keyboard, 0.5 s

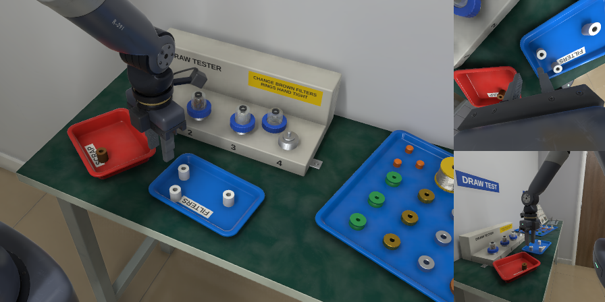R -124 648 647, 0 100 1, 69 1 -73, 35. Base. Camera 722, 0 71 70, 100 0 0

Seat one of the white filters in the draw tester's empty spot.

> d33 f13 s9 e4
